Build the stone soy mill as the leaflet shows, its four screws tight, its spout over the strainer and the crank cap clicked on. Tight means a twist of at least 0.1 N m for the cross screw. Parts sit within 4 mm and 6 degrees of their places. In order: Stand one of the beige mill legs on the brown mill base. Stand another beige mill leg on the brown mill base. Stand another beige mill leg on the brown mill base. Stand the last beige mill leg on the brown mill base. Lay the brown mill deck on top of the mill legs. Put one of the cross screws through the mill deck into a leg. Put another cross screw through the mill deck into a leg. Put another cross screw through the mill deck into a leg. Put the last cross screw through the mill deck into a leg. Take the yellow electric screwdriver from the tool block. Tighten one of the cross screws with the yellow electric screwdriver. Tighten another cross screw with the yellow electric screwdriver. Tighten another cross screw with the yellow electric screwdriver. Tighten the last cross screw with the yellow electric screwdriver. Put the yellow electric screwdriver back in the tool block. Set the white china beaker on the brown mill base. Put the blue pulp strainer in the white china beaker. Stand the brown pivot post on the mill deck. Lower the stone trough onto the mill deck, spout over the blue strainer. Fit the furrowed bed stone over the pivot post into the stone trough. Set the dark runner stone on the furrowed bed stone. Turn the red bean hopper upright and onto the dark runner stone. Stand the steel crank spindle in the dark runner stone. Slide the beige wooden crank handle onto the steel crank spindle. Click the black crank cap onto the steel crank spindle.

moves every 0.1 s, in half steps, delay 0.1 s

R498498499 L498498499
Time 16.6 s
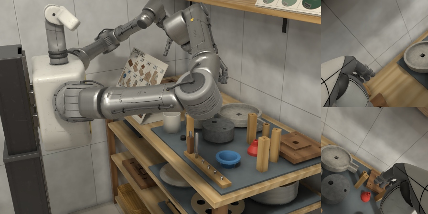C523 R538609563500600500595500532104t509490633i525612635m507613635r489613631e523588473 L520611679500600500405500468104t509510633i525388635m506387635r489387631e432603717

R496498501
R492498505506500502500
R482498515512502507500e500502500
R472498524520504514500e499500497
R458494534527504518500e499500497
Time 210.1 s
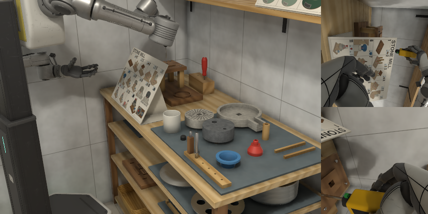C523 R502598735566568530456502590036t514523634i525574635m506575635r489575631e502574615 L405625702569451448428448454104t509510633i525388635m506387635r489387631e278615672

R471524488t506547481
R487516493t506546481
R494504497t506546481
Rt506546481
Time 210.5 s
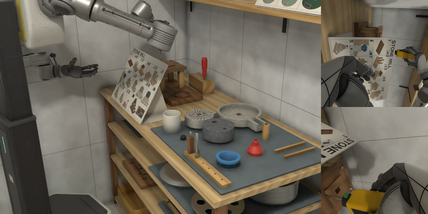C523 R498602734566568531456502590036t514523634i525574635m506575635r489575631e501578614 L405625703570451448428448454104t509510633i525388635m506387635r489387631e278615672

Rt506546481
Rt506546481
R498498500498500502500t506546481
R498502500t506546481
R496502500498500502500t506546481
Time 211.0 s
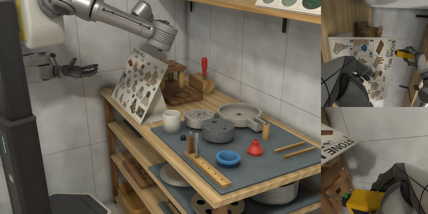C523 R498602734565570530456502590036t514523634i525574635m506575635r489575631e501578615 L405625703570451448428448454104t509510633i525388635m506387635r489387631e278615672

R496502500498500502500t506547481
Rt506547481
Rt506546481
Rt506546481
Rt506546481
Rt506546481
R498498500t506547481
R498500500t506547481
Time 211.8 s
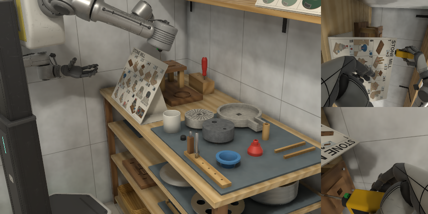C523 R498603734564570530456502590036t514523634i525574635m506575635r489575631e501578615 L405625703570451448428448454104t509510633i525388635m506387635r489387631e278615672

R496502498t506546481
R496502498t506546481
R498502498t506546481
R498504498t506547481
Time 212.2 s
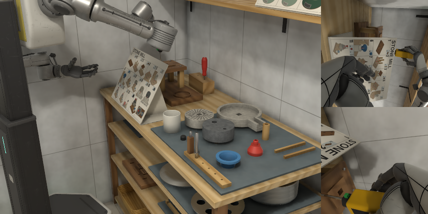C523 R498604734564570530456502590036t514523634i525574635m506575635r489575631e501578615 L405625703570451448428448454104t509510633i525388635m506387635r489387631e278615672

R498508498t506547481
R496510498t506546481
R498512498t506547481
R498514498t506547481
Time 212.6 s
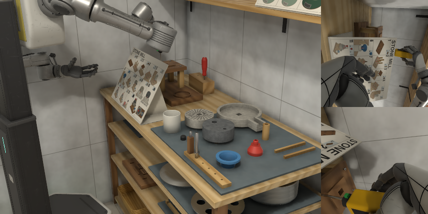C523 R498605734565570530456502590036t514523634i525574635m506575635r489575631e500579615 L405625702569451448428448454104t509510633i525388635m506387635r489387631e278615672

Rt506547481
Rt506547481
Rt506547481
Rt506547481
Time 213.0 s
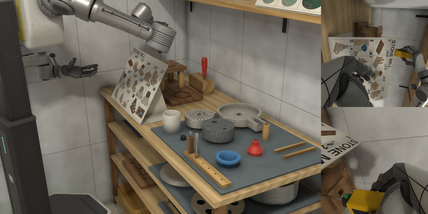C523 R498605734565570530456502590036t514523634i525574635m506575635r489575631e500579615 L405625702569450448428448454104t509510633i525388635m506387635r489387631e278615672

Rt506547481
Rt506547481
R500512498t505547481
R500514498t505547481
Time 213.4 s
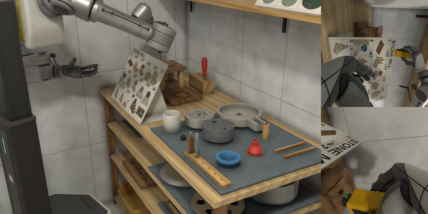C523 R498605734565570530456502590036t514523634i525574635m506575635r489575631e500579615 L405625702569450448428448454104t509510633i525388635m506387635r489387631e278615672

R498516498t505547481
R498516498t505547481
R500518498t505547481
Rt505547481
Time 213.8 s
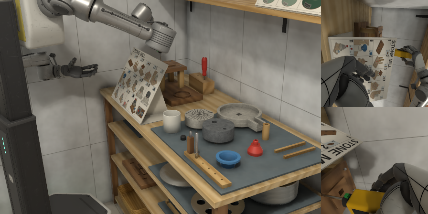C523 R498606734565570530456502590036t514523634i525574635m506575635r489575631e500580615 L405625702569450448428448454104t509510633i525388635m506387635r489387631e278615672

Rt505547481
Rt505547481
Rt505547481
R500518498t505547481
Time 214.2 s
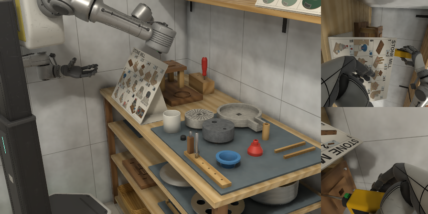C523 R498606734565570530456502590036t514523634i525574635m506575635r489575631e500580615 L405625702569450448428448454104t509510633i525388635m506387635r489387631e278615672

Rt505547481
Rt506546481i497475491r500493498
Rt506546481
Rt506546481
